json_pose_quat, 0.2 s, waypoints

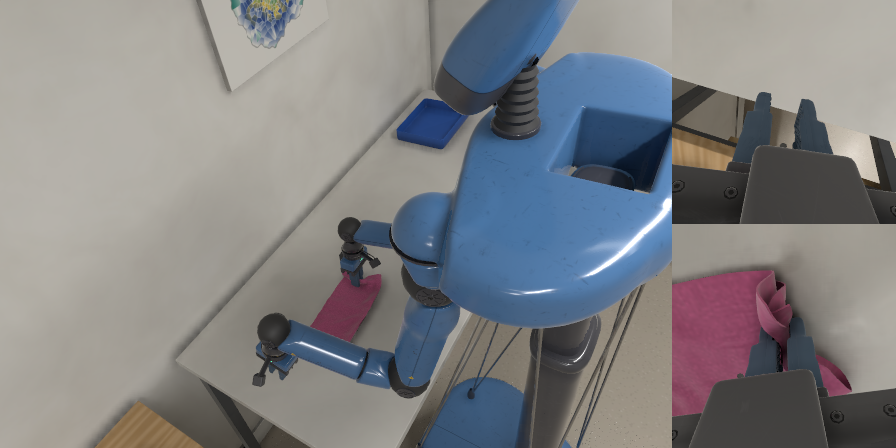R 523 -93 813, 1 6 -100, 5 -100 -6, 11. L 480 335 936, 24 0 -97, -97 0 -24, 23. Base. Camera -194 735 2086, 50 -54 -68, -82 -55 -16
{"right": {"position": [0.523, -0.093, 0.813], "rotation": [0.032, -0.999, -0.027, -0.004], "gripper": 0.011}, "left": {"position": [0.480, 0.335, 0.936], "rotation": [0.084, -0.701, 0.703, -0.084], "gripper": 0.023}, "base": [0.000, 0.000, 0.000]}

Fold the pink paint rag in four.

{"right": {"position": [0.521, -0.088, 0.809], "rotation": [0.035, -0.999, -0.027, -0.001], "gripper": 0.005}}
